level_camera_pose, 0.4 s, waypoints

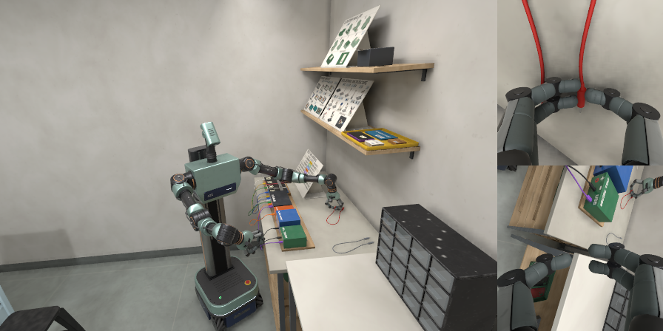R -13 792 1015, 55 67 49, 58 -73 35, 20, tips 0 -19 130, 12 18 130, -12 18 130. L 536 979 1595, 18 98 3, -84 13 53, 6, tips 0 14 129, 12 -8 131, -12 -10 131. Base. Camera 1800, -3 35 93, 100 8 0
R497698504555567549558427535020t500500500i500500500m500500500 L634745649518598503416513553006t500500500i500500500m500500500 B500500500

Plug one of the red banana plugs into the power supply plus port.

L633746649507599510415500553000t500497499i500501498m500505499
